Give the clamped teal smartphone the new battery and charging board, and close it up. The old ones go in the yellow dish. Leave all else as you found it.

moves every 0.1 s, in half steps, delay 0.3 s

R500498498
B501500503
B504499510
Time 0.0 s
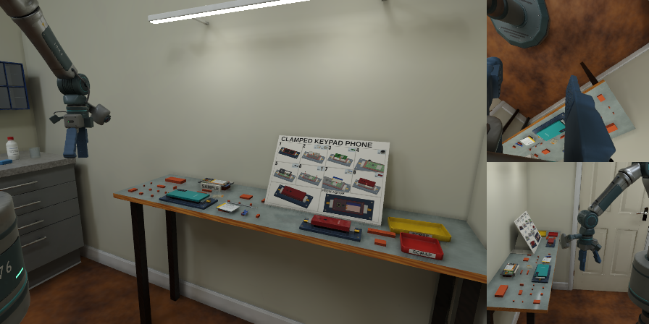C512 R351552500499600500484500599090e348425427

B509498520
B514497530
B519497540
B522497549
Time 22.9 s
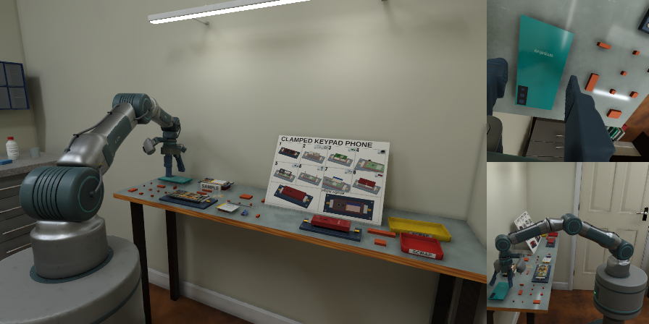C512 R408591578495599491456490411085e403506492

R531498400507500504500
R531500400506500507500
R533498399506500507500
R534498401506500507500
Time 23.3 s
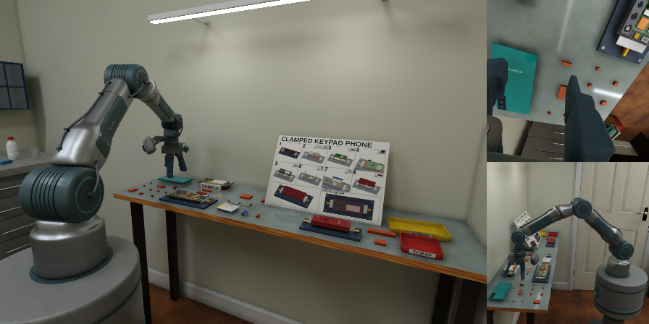C512 R414588559492600497456494411085e406485477

R532498402507500504500
R532500402507500504500
R530502404505502505500
R523512424503502505500
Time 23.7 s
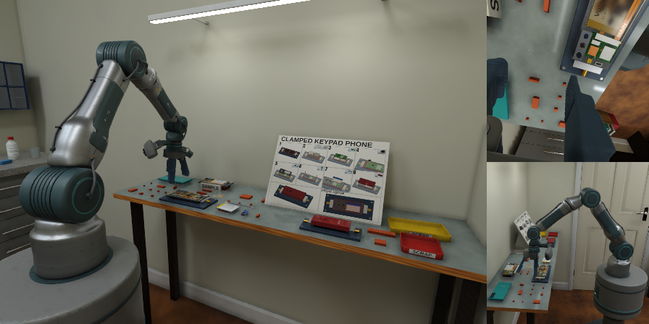C512 R422588539487599503456497410085e410471461

R515522451503500503500
R506518476
hold
hold
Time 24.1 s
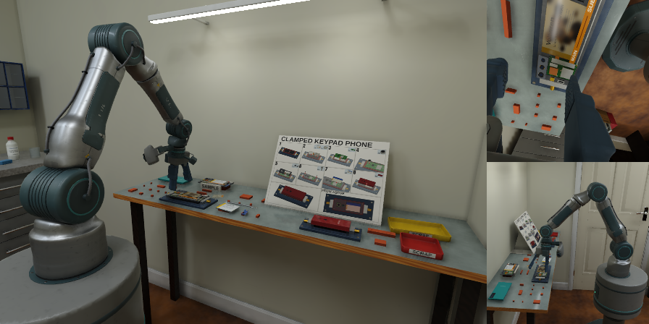C512 R427590521484598508455500411085e413463449

hold
hold
hold
hold
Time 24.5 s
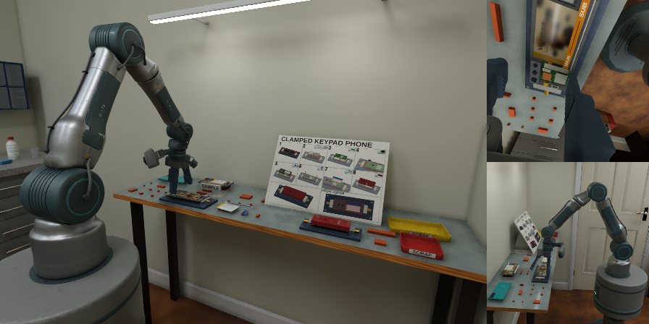C512 R428592520484598508455500411085e413463448

R498498500
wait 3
R500508500
R500514500
R502512501
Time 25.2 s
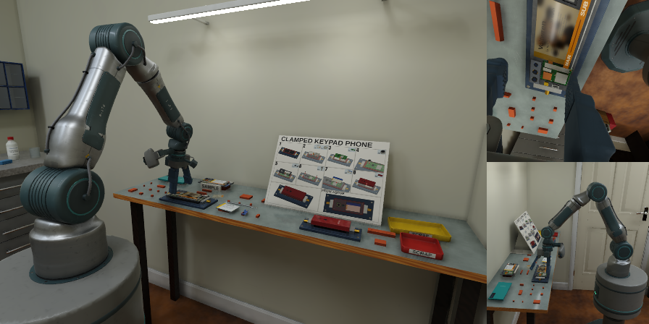C512 R428592520484598508455500411085e413463448

R503502505
R504498507
R504496509
R504494509
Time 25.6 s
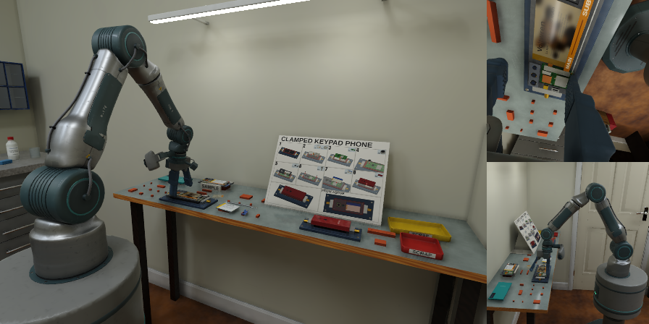C512 R428594520484598508455500411085e414464450

R504492507
hold
hold
hold
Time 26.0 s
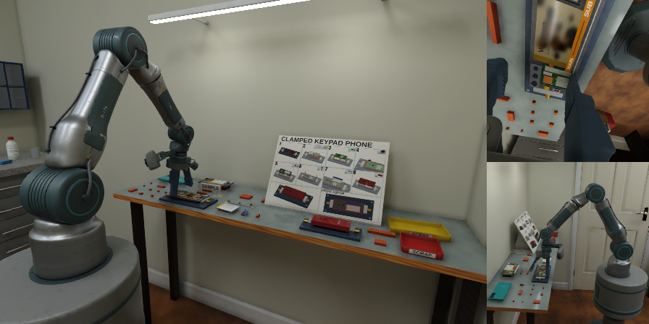C512 R428594521483598507455498411085e414465451

hold
R503492505
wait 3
R503490505
hold
R503492505
hold
hold
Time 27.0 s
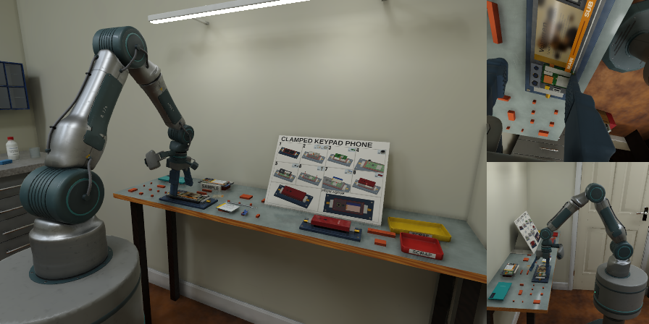C512 R428594521483598507455499411085e414465451

R500496500
R497496497
R499490494
R500486492
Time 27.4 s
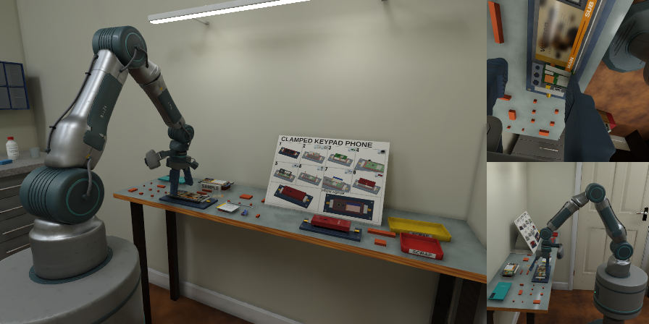C512 R428594521483598507455499411085e414465450

R500488492
hold
hold
hold
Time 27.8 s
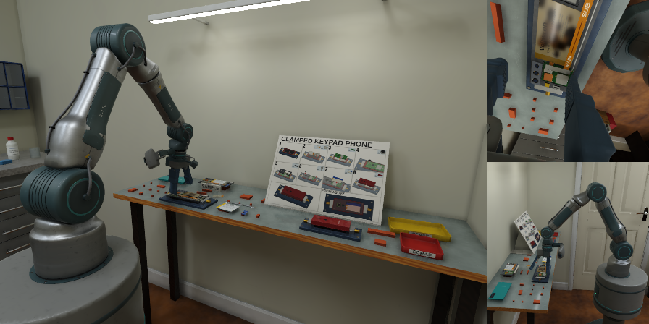C512 R428592520484598508455500411085e414464449

hold
R527488485496500493500
R555482470492500483500
R575482461490500478500
R584490457488500476500
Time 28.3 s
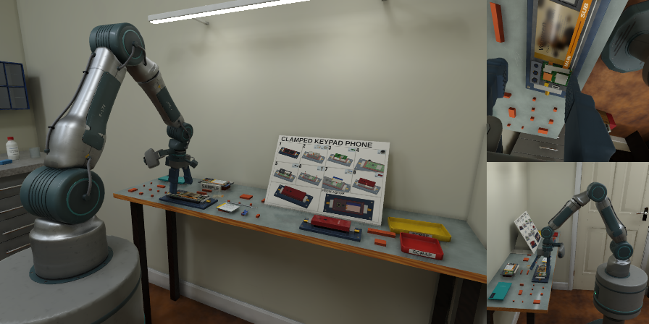C512 R428592520484598508455500411085e413463448

R590494455486500477500
R586498456488500476500
R566510465491498480500
R541520476492498485500
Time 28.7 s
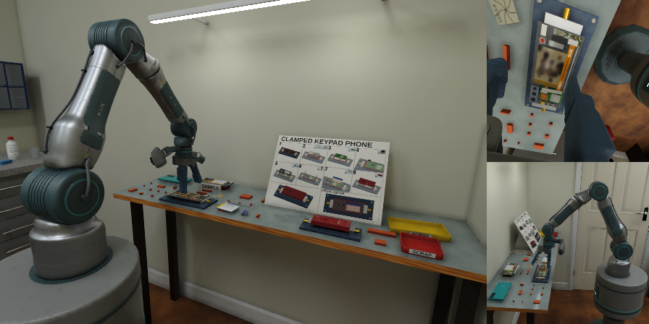C512 R442589513497600501455500411085e415462445

R519516487
hold
R500498498
hold
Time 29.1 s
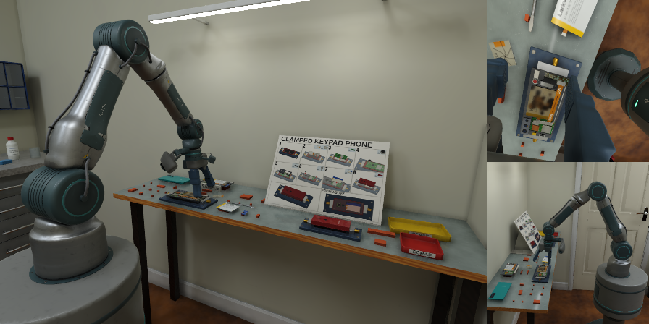C512 R457592506510599494456499410085e418463446

hold
R500506498500502498500
R500512498
R500510500
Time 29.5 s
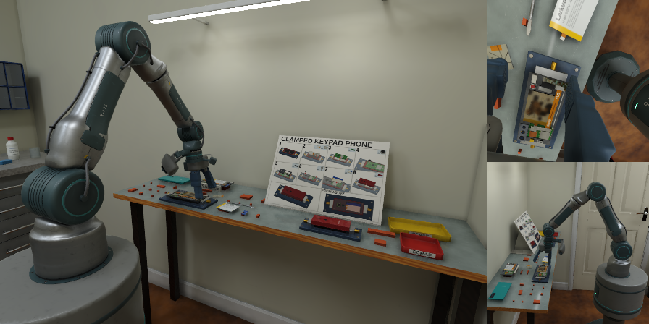C512 R457592505511599494456499410085e418463446

R503502503
R503496505
R503496505
R503494505
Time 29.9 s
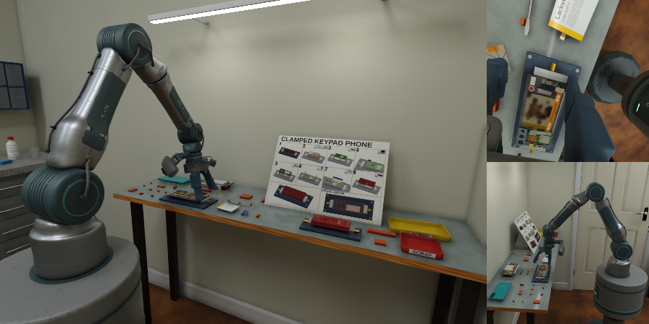C512 R458595505512599493455499411085e419464447

R501492506
hold
hold
hold
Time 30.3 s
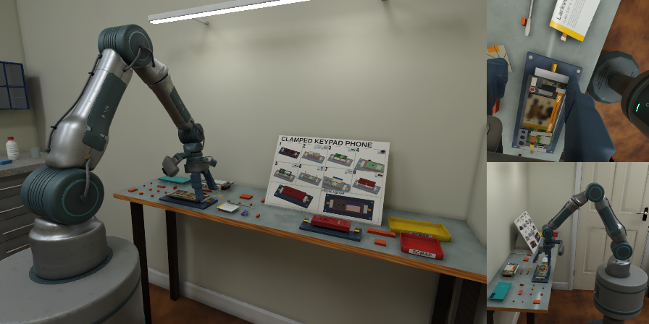C512 R458595506512599492455498411085e419465448

hold
hold
R501492504
hold
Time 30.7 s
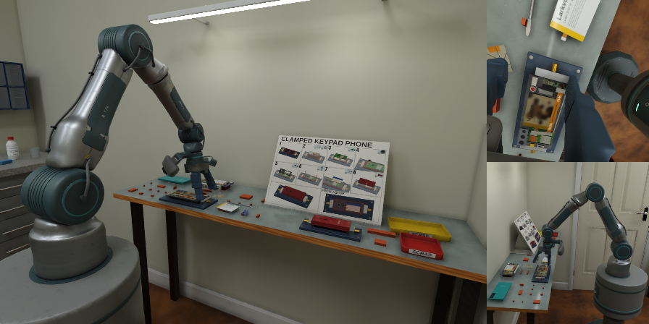C512 R458594506512599492455498411085e419465448

R501494504
hold
hold
R500498500
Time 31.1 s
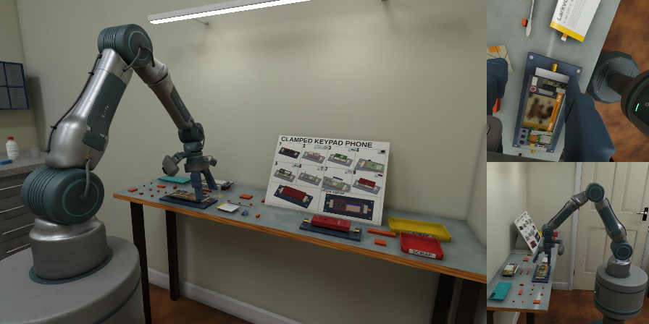C512 R458594506512599492455498411085e419465448

R499498496
R497492495
R497484495
R497486495
hold
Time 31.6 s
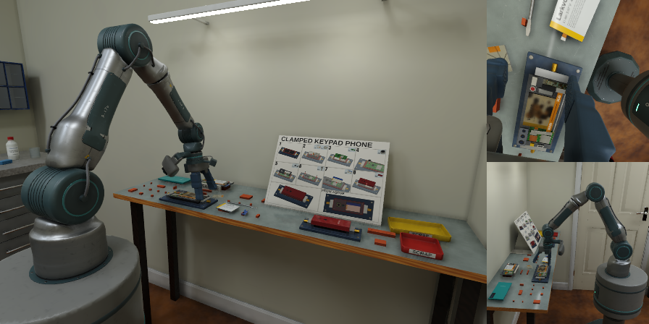C512 R458594506512599493455499411085e419464448

hold
hold
R487486507502522501500
R476478518504546501500
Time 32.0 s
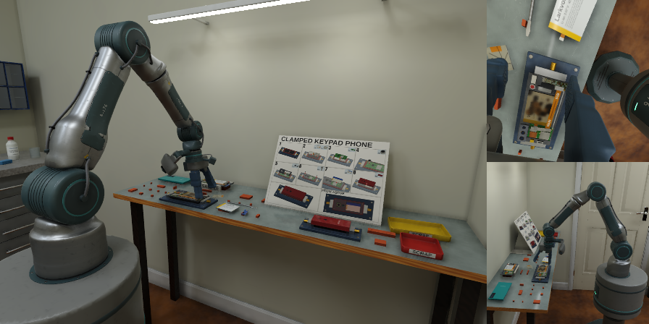C512 R457592505512599493455499411085e418463446

R465482525506564501500
R458496529509572502500
R456502531509576502500
R455502534509578502500
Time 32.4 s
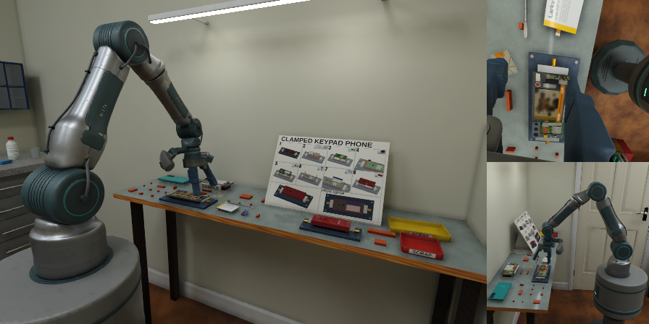C512 R454590508510599493437501423085e417463446

R456502531509580502500
R456502531509580504500
R456502531509578504500
R456502531509576502500
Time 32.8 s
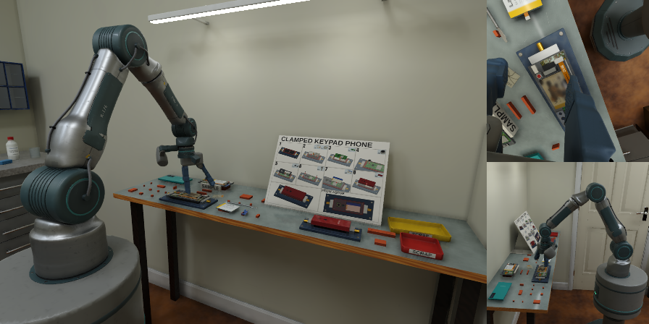C512 R445590515505600494405503469085e415464449

R462506528507568502500
R469510524507556502500
R483508514504534501500
hold
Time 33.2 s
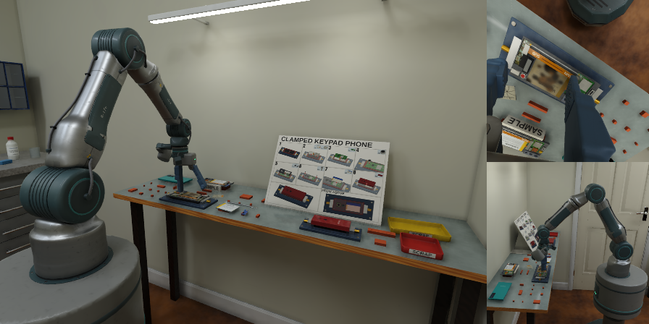C512 R435591522501600497403502526085e412465452

hold
hold
hold
R499504496502498501500
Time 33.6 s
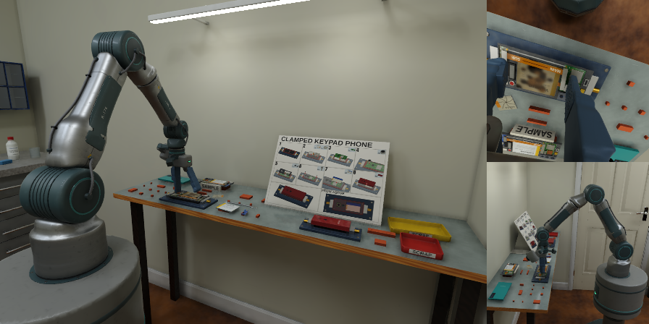C512 R432593524500600499411500545085e411466454

R499508494503498503500
R501506496
R503502495
R505498495
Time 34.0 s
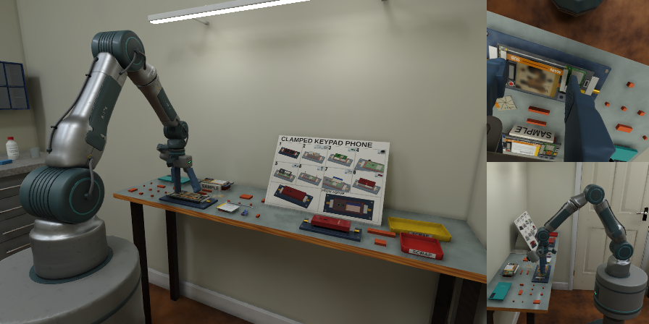C512 R432594524499600500410499544085e411466454

hold
hold
R498496499
R498490500
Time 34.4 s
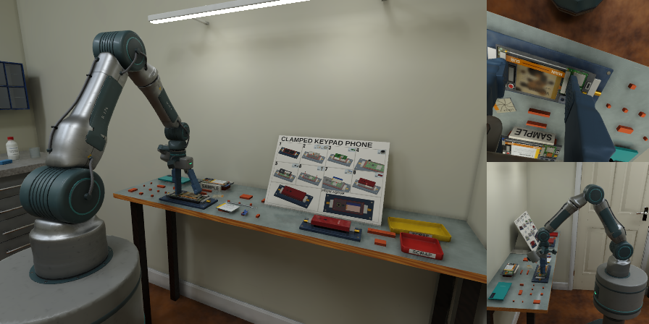C512 R433594524498600501410498544085e412467454

R498484500
R500486498
hold
R500498498
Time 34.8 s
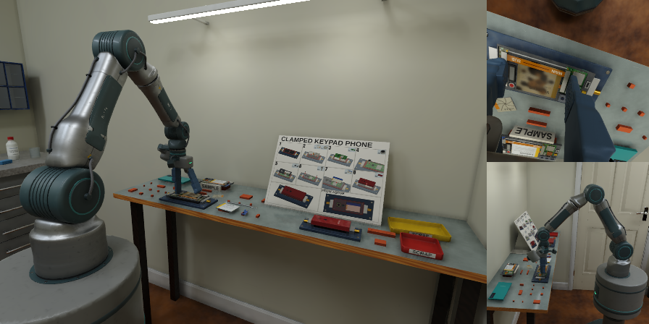C512 R433593524498600501410498544085e412466454

hold
R500496500500504500460
R500490502502522501500
R499486504505544503500
R499486506505560505500
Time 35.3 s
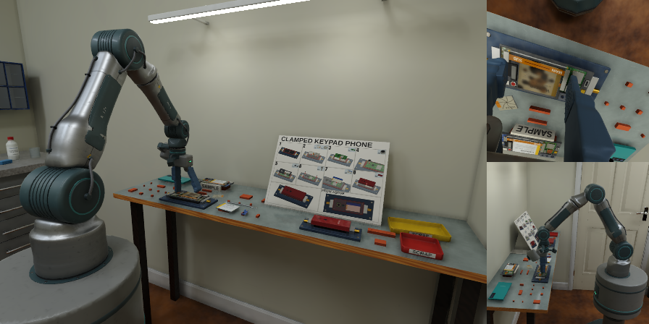C512 R433592524498600500410498544085e412466453

R499490506506568507500
R502494508506570507500
R502494508507570504500
R500494508507570504500
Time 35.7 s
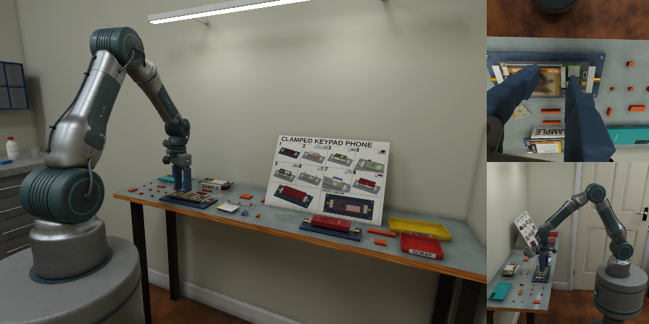C512 R433590525496600504431495572045e412465452

R499492506506570507500
R502494508506570507500
R502494508505570505500
R500494508505570505500
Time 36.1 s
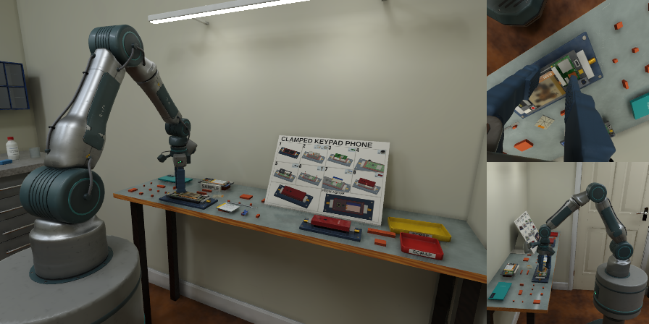C512 R433589527496599511476489597045e412464450

R500496508505566505500
R501508506505550503500
R500518502503532503500
R500516500502514501500
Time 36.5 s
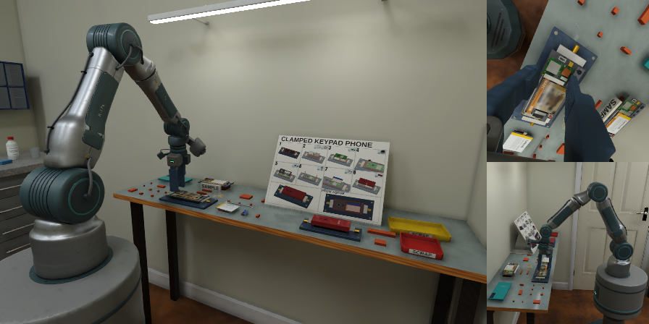C512 R433589529498599516528485595045e411463449

hold
hold
R500496498500500500500
hold
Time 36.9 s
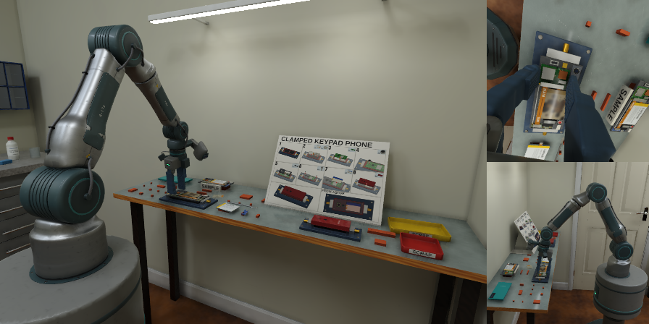C512 R433592530500598518547484587045e411464450

R500498498
R500504500500498498500
R498510500
R498512500500498498500
R500508498
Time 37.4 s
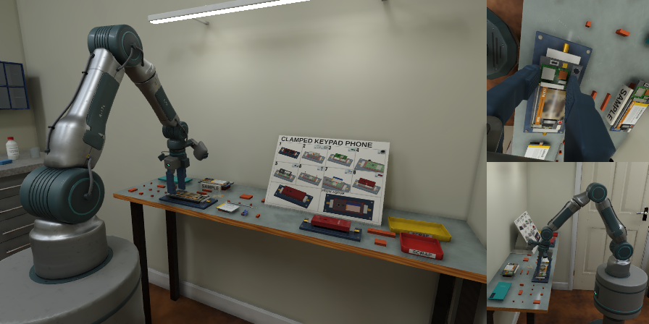C512 R433592530500598518547484587045e411464450

R499502496
R499500494
R499500494
hold
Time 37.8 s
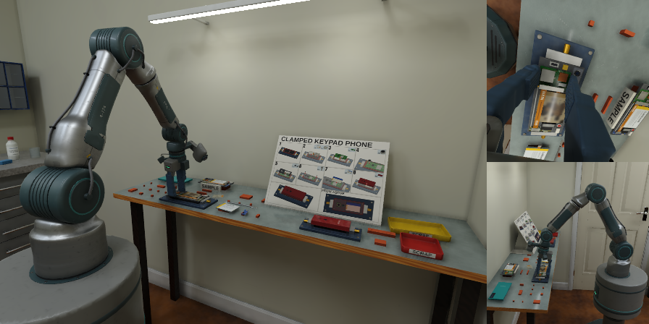C512 R433594530501598518546484588045e411465452

hold
hold
R500498498502500500496
hold
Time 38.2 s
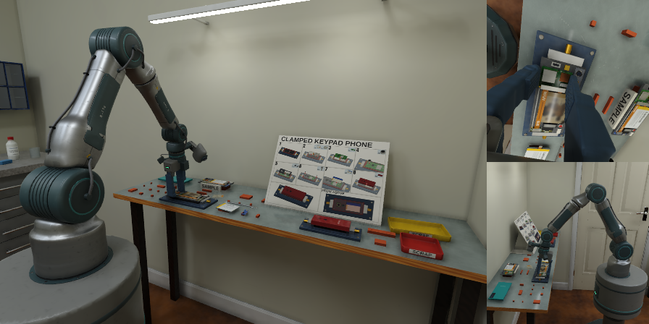C512 R433594530501598517546484588045e411465451

hold
hold
hold
hold
R500498500502500500495
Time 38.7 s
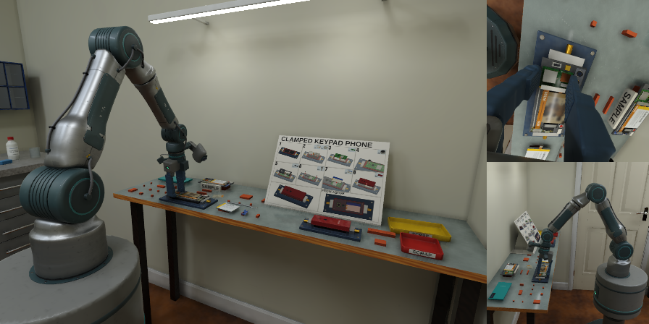C512 R433594529501598518546484588043e411465451

hold
hold
R500500498500500500500
hold
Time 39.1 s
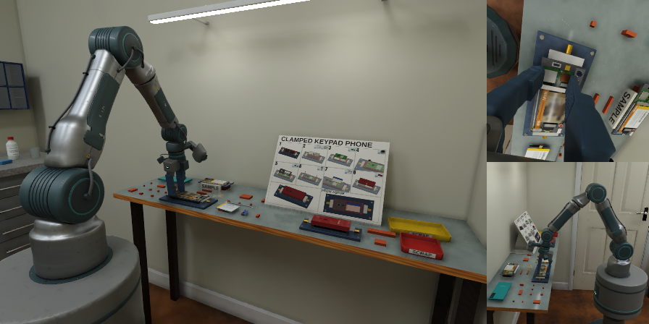C512 R433594530501598518546484588037e411465451

hold
R500494498
R500488498
R500480498
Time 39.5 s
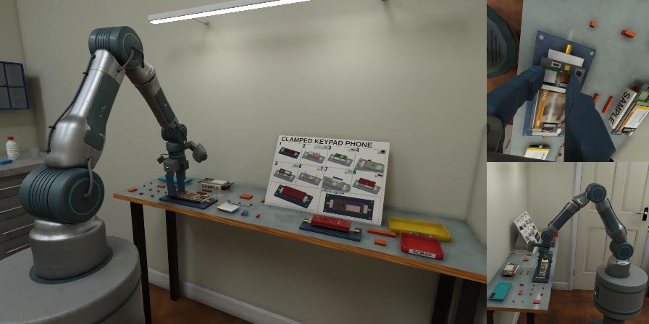C512 R433594530501598518546484588039e411465451

R500476498
R500482498
hold
hold
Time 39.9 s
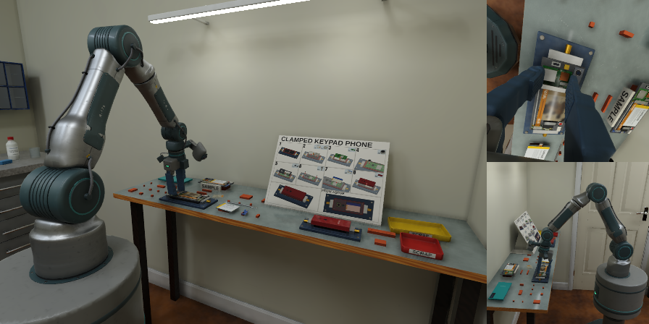C512 R433592530501598518546484588039e411464450

hold
R488496536498500500500
R474492572496500501500
R466492590494500501500
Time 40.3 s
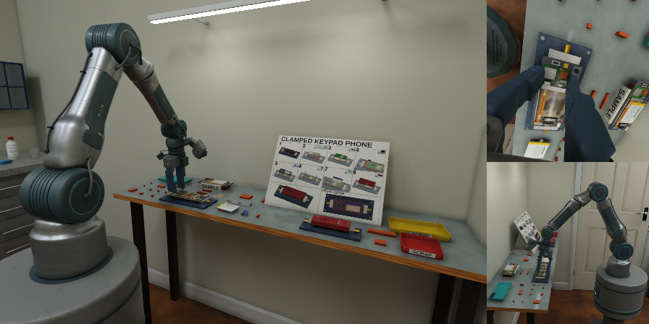C512 R433590530501598518546484588039e411463449

R466492587495502503500
R467490586497502503500
R467492586497500503500
R470494581497500503500
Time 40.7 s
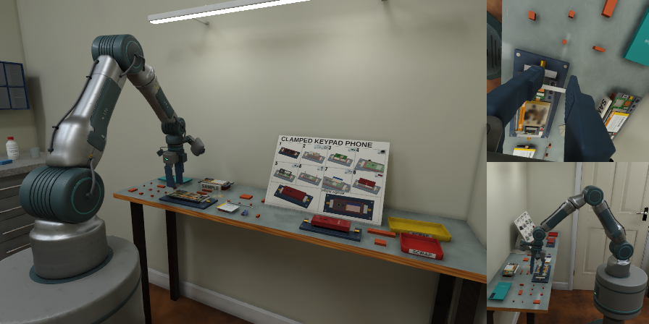C512 R427589544500599514546487588039e410468457

R472502573
R483516547500500502500
R491528523
R499520504
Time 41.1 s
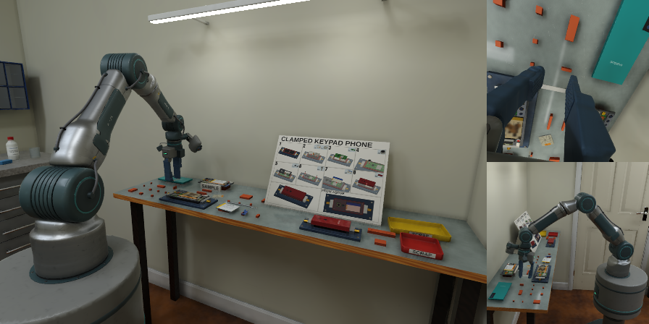C512 R421589562498599510547492588039e408478470

hold
hold
R501498498
hold
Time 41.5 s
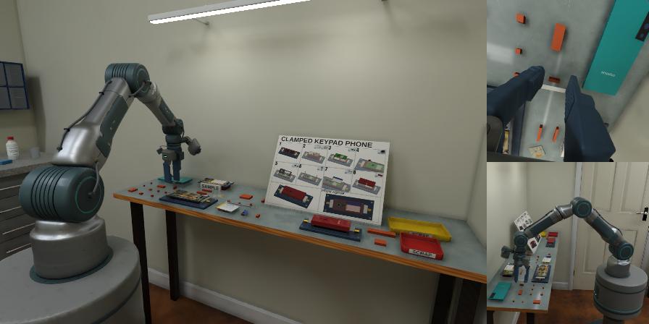C512 R419593567497599510546492588039e407484476

hold
hold
R503496497
hold
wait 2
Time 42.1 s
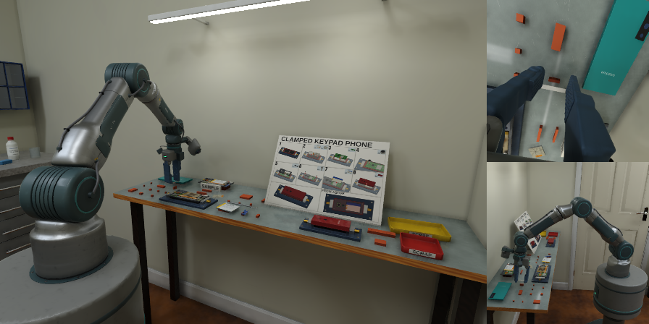C512 R419593567497599511546492588039e407484476

R495510497
R491520498
R492520500
R496512501
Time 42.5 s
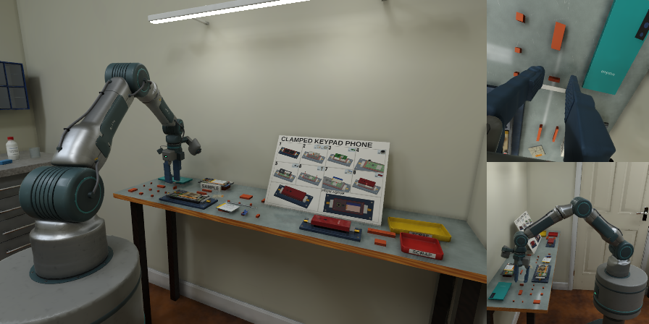C512 R419593567497599511546492588039e407484476

R500510498500500500500
R500508498
R500504498
hold
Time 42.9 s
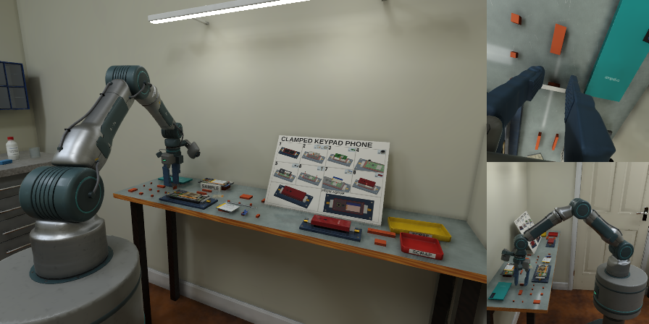C512 R417598568497599511546492588039e407486478

hold
R501500498
hold
hold
R501500498500500500506
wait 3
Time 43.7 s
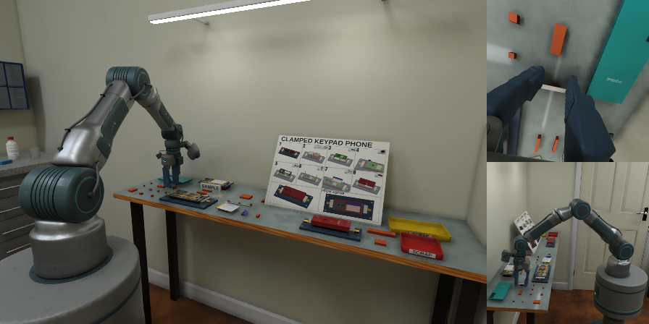C512 R417599568497599510546492588039e407486478

R501494498
R501486498
R502476500
R502470500
